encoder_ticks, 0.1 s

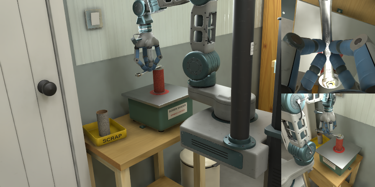R joints 9 -19 -11 116 0 76 38, 483 21 296, -2 0 -100, 89 -46 -2, 16, tips 0 -18 156, 15 0 155, 0 17 156, -17 0 156. Torso joints 541. Camera -452 820 566, 75 -59 -30, -64 -77 -8
2147,1831,1923,3370,2051,2915,2476,16,0,-18,156,15,0,155,0,17,156,-17,0,156,541

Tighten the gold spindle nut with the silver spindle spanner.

2134,1855,1944,3348,2043,2903,2545,1,0,0,145,-12,0,138,0,-11,137,11,0,137,541
